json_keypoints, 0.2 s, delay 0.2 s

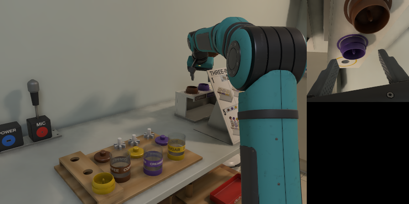R 547 -753 1009, 14 -56 -82, 97 23 0, 68. Camera 114 316 1249, 52 -79 -31, -83 -56 2
{"arm": {"points": [530.3, -685.1, 1107.3, 503.7, -762.9, 1009.4, 589.4, -742.4, 1009.4]}}

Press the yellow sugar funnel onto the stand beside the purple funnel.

{"arm": {"points": [526.4, -573.1, 1152.6, 512.8, -653.5, 1054.1, 594.2, -618.9, 1054.3]}}
